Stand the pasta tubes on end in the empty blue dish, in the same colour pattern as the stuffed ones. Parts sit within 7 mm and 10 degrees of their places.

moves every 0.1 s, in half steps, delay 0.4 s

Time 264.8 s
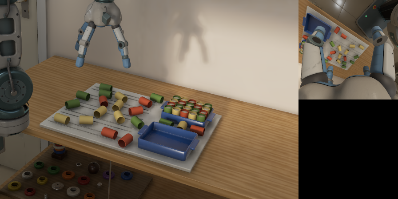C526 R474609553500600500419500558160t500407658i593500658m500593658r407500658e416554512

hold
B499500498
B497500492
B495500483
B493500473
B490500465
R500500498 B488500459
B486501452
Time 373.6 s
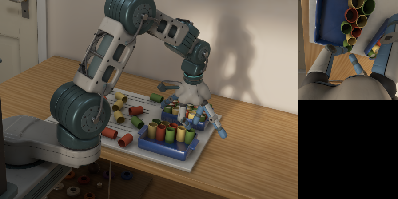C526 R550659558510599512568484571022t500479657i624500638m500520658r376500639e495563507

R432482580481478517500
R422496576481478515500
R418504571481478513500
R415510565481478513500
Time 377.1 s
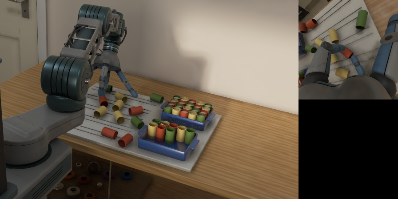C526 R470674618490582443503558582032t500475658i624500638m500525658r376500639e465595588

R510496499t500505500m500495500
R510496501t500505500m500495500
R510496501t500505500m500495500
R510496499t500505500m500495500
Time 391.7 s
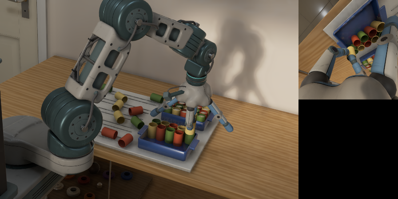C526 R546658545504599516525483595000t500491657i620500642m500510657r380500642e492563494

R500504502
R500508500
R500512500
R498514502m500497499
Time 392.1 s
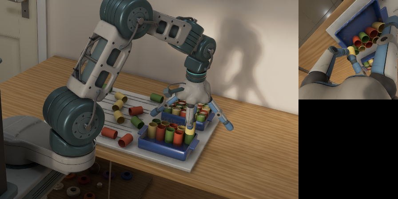C526 R546657545504600506525493597000t500491657i620500642m500510657r380500642e492563498

R496516502
R494514502
R494512502m500498499
R496512502
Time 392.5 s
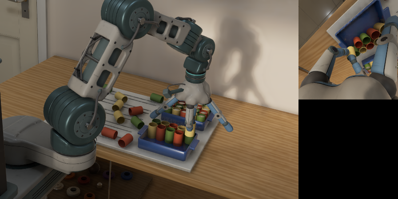C526 R546659545505600505525494597000t500491657i620500642m500510657r380500642e493563499

R500514502
R502516502
R502520502
R500522502502500500500
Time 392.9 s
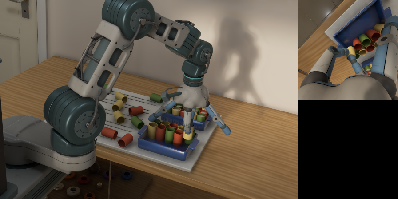C526 R545662545505600505525494597000t500491657i620500642m500509657r380500642e493564500

R502522504
R502522504
R500520504502500500500
R500514500
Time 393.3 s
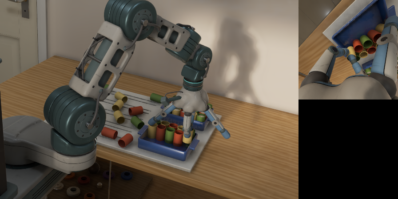C526 R545667546505600506525493597000t500491657i620500642m500509657r380500642e495565501

R500506498t500501500m500499500
R500502498t500499500m500501500
R498496498t500496500m500504500
R498492496
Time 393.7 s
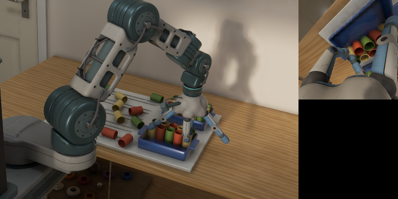C526 R545671546504600507525492596000t500491657i620500642m500509657r380500642e496567502

hold
R500496500t500498500i502500498m500502500r498500498
Ri503500497r497500497
Ri504500497m500501501
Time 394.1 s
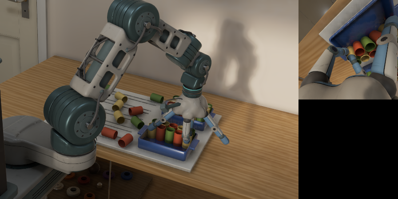C526 R545670546505600507525492596005t500488657i620500642m500512657r380500642e496566502

Rr497500498
R500492500i502500498
R500482500t500493501m500507500
R494474502496502500500t500489501m500511500r499500499
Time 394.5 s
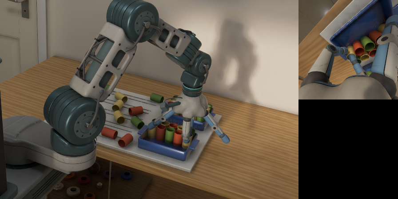C526 R545670546505600507525492596008t500486657i622500640m500514657r378500640e496566502

R486474505492502502500
R470476510484502505500t500494500
R455482512476504507500m500503500
R439486517470504510500
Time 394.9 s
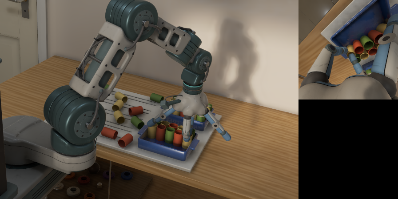C526 R545666546505600506526493596019t500480658i624500639m500519658r376500639e494565501

R431490518468506510500
R427494518467506512500
R423498518467506512500e489516561
R423502520467506512500
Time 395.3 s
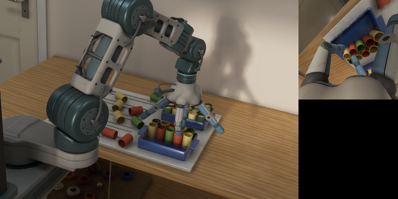C526 R535662548500600491528509596031t500475658i624500638m500525658r376500638e491564508

R423506516469506512500
R425512516469504514500
R431516512471504514500
R444520507476504509500
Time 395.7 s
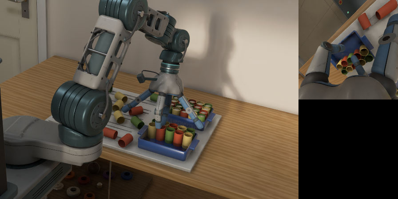C526 R519661551491594468531534589032t500474658i624500638m500525658r376500638e489566521

R458522502484504507500
R472522500492502504500
R486518497
R494510498500500502500
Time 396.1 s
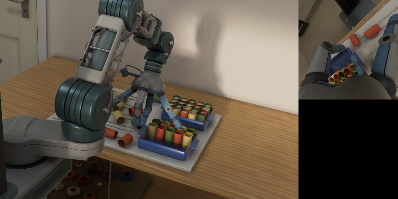C526 R504664553482584449530554579032t500474658i624500638m500525658r376500638e487570533

hold
hold
hold
hold
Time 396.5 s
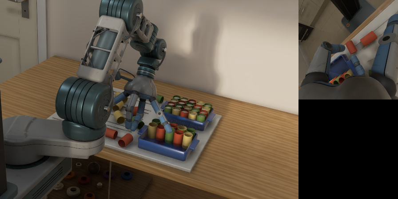C526 R500668553480582446529558576032t500474658i624500638m500525658r376500638e488572536

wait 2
R500512498
R500526498500502500500
R500528496
R498524494
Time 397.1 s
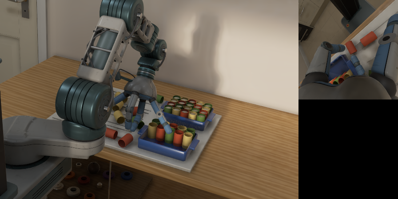C526 R500668553480582446529557577032t500474658i624500638m500525658r376500638e488572536

R495516490
R493508490
R493502488
R491500486t500505500m500495500
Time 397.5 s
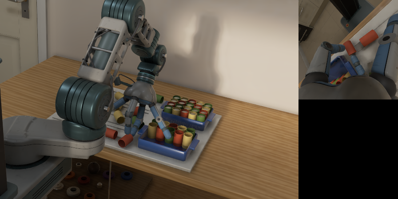C526 R500673552479582446530558576032t500474658i624500638m500525658r376500638e489574537

R494498492
R494496500t500505500m500495500
Rt500506500m500494500e498502494
R496496502t500505500m500494500
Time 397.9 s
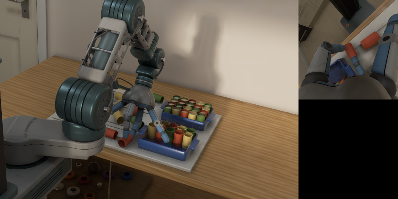C526 R498674550479582446530557576030t500475658i624500638m500525658r376500638e489573536

R494496500t500506500m500494500
R494496502t500506500m500494500
R496496502t500506500m500494500
R500496500t500506500m500494500
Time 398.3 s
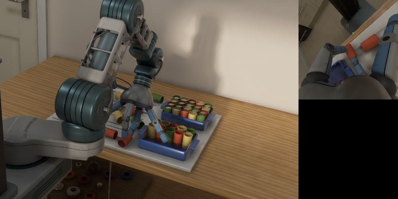C526 R497674550479582447530557576016t500483658i624500638m500518658r376500638e488573535

R500496500t500502499m500497499
R500496500t500502498i499500501m500496497r502500502
R500494500i497500502r503500503
R500490500t500504499i497500503m500495498
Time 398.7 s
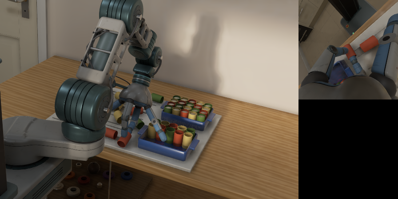C526 R496673550479582446530557576005t500488658i624500638m500513659r376500638e488572535

R500482500i497500503r503500502
R500474500i495500504
R502472500502496498500i497500502r502500501
R504474500506492498500i499500501r504500503
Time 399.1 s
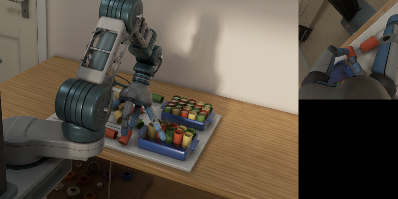C526 R496671550479582447530557576001t500490657i621500640m500510656r378500640e487572534

R508480500512484497500i498500501r503500503
R512484499516478495500
R514486497518474493500
R516486497522472495500
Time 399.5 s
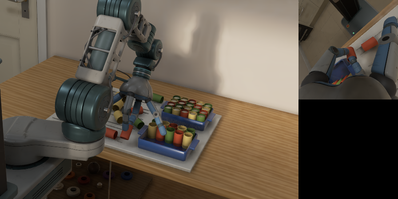C526 R497666550481583448528555578000t500491658i618500643m500510657r381500642e485569531

R518486499522470497500
R520488499522470497500r499500499
R520488499522470499500
R522488497522470499500
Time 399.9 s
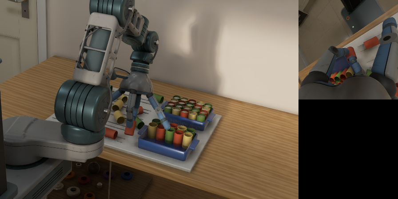C526 R500663550493590458514543589000t500491658i616500645m500510657r383500645e481564523

R522490497522470501500r501500501
R520490499522472503500
R522490499522472505500
R522490497522470505500r498500499
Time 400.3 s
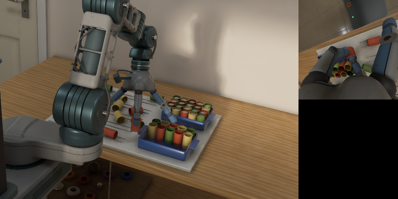C526 R505660550502596473493527596000t500491658i616500645m500509657r383500644e478560512

R522492497522470505500
R522492497520472507500
R524494499521472509500
R524494499521472511500
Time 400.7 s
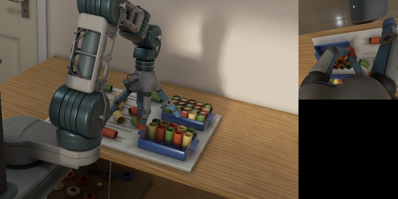C526 R510659550504599490471511595000t500491658i616500645m500509657r383500645e478558502

R522496497519472511500
R520498497517476509500
R516502499512482507500
R510504499508490506500
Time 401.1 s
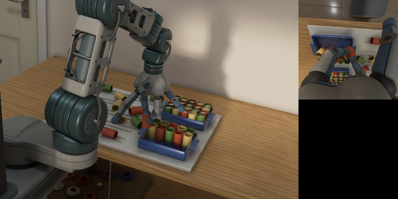C526 R514657550498600506451494587000t500491658i616500645m500509657r382500643e479557495

R506504500
R502502500
R500500500500500500500
hold
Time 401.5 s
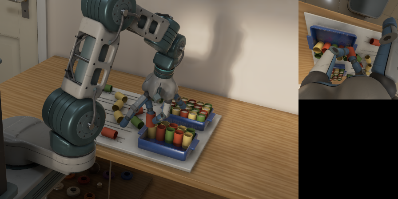C526 R518657550491599514440483578000t500491658i616500645m500509657r382500643e483558493

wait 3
R500510500
R498522498
R498528498502500502500
R500530500
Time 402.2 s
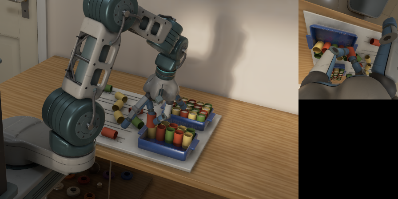C526 R518658550491598515440483578000t500491658i616500645m500509657r382500643e483559493

R502534502
R500534504502500502500
R498532506504500504500e516516505
R496528506506500504500
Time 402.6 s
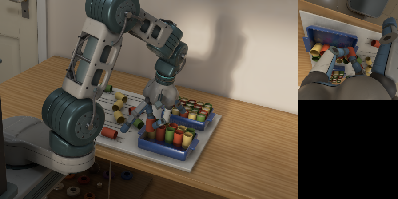C526 R518663550490598516440481578000t500491658i616500645m500509657r382500643e485560495

R496524502
R498518502502500502500t500502499r499500499
R500508500t500501500m500499500r499500500
R502502498502500500500t500499500m500501500
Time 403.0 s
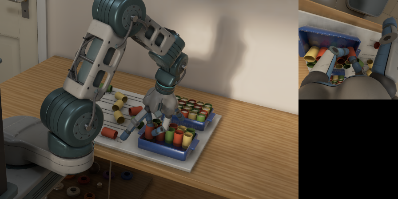C526 R517670551487598518440478577000t500491658i616500645m500509657r382500643e488563497

R502498498506500504500t500497500m500503500
R502494496508500506500t500495500m500505500
R504494498506500504500
R502496500502500502500t500497500i503500498m500502500r498500498
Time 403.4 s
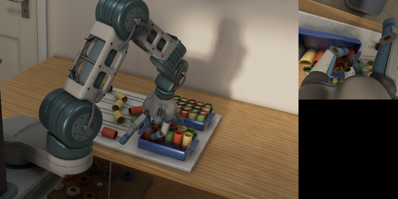C526 R517672551487597519441477577001t500491658i616500645m500510658r381500643e490563497

Ri506500496m500501500r496500497
Ri506500495r496500496
R500498498i505500496
R498490500r498500498
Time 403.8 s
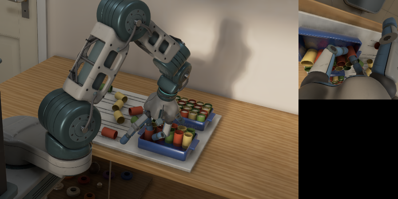C526 R518671551484596523441472576009t500486658i616500644m500514658r381500643e491564495

R498480500i502500498
R500470506498498498500r499500499
R501466514496496496500t500495500m500506500r499500499
R500470532492492494500t500489500m500511500
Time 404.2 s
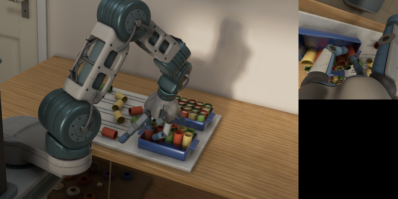C526 R518671551484596523441472576010t500485658i623500639m500514658r377500639e490563495

R499476550485486489500
R498484570481480485500
R497490586479478481500
R497494592479478479500
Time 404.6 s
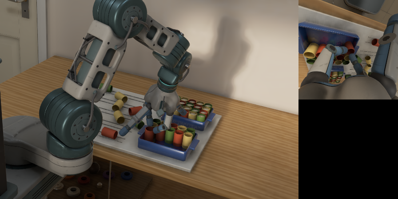C526 R518664554486597520438476575019t500481658i624500638m500519658r376500638e488562496

R495496594481480477500
R497498596483480477500
R497502598483478475500
R497504598483478475500
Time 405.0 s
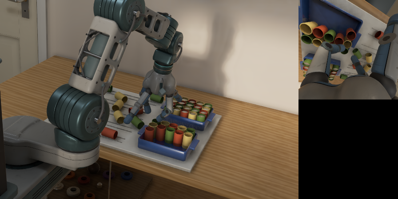C526 R518661570496600504425495566032t500474658i624500638m500525658r376500638e487563513

R497504598484478473500
R497508600486478473500
R497510598486478473500
R497512598486478471500
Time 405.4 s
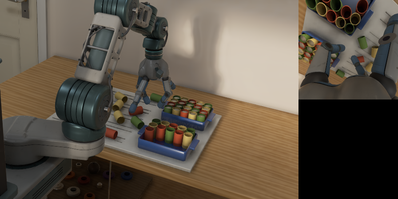C526 R518661591513599491417516553032t500474658i624500638m500525658r376500638e483569536

R499512596488478471500
R501514590490478470500
R502514580492480472500
R501514564495484476500
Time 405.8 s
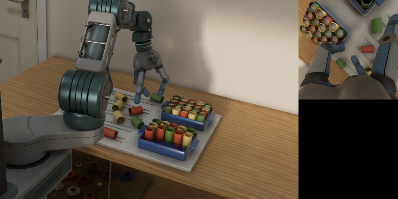C526 R518663612533593486414536537032t500474658i624500638m500525658r376500638e474577561

R503514550495488480500e467546552
R506514534497492488500e482538537
R505514522500496494500
R505506510
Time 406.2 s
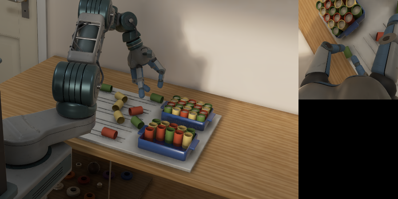C526 R518666629551585486418552522032t500474658i624500638m500525658r376500638e464587580

hold
hold
hold
hold
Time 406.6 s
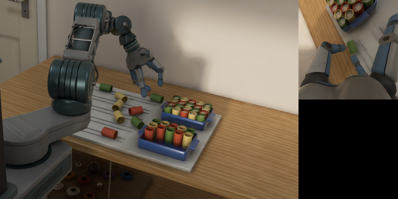C526 R519668634556582487420557519032t500474658i624500638m500525658r376500638e461593586

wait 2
R502514500
R502528500
R504532498
R506526498
R508516496
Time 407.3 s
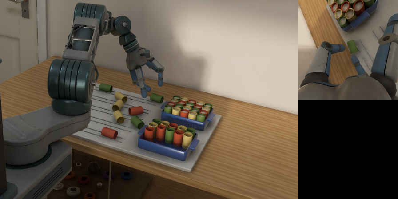C526 R519668634556582487420557519032t500474658i624500638m500525658r376500638e462594586

R512508493
R514502491
R514498491t500506500m500495500
R506498492
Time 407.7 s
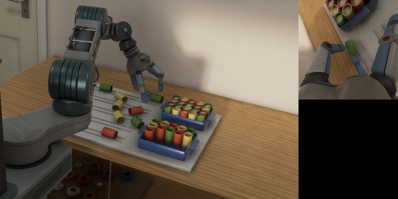C526 R520674634556582487420557519032t500474658i624500638m500525658r376500638e463596586

R499496490t500506500m500495500
R495496490t500506500m500495500
R495496490t500506500m500495500
R497496490t500506500m500495500
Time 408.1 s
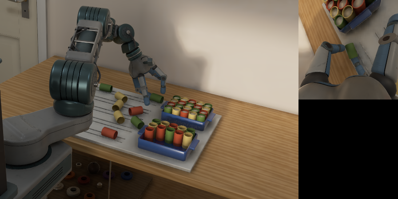C526 R522675632556582487420557519028t500477658i624500638m500524658r376500638e465595584

R497496490t500506500m500494500
R498496494t500506500m500494500
R500496498t500506500m500494500
R500496500t500503498m500497498
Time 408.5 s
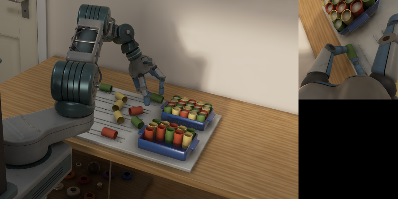C526 R522674630556582487420557519014t500484658i624500638m500518658r376500638e465593582

R500496500i498500502m500497498r502500502
R500494500i497500503m500497497r503500503
R500490500t500503499m500496498
R500482500i497500502r503500502
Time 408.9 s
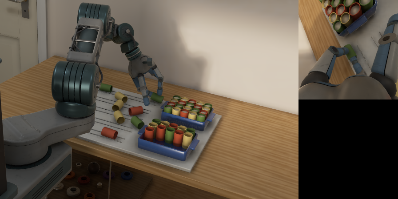C526 R521673629556582487420557519005t500490659i624500638m500513659r376500638e465592581

R500474498t500503500
R500466492500500502500i498500501r502500501e503488486
R501462484500502506500i496500503m500497499r504500503e509480475
R506462460503504514500i497500503r503500503
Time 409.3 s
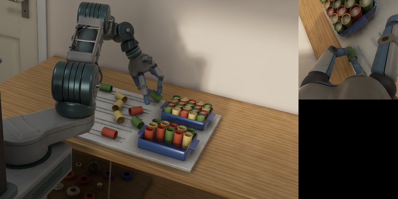C526 R521671629556582487420557519001t500491657i621500641m500511656r379500641e465591581

R507466438505504522500
R509470413507506526500
R509476401508506528500
R508480395508506530500i501500499r500500499
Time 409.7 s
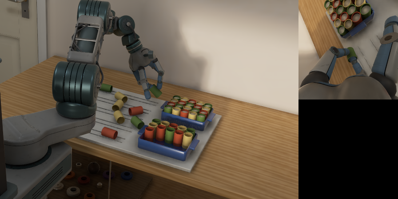C526 R521664627553584487419555520000t500492657i618500643m500511657r382500643e467585575

R508484395508506530500
R508488395510506530500
R508490395510506530500i499500501r501500501
R508490393510506530500
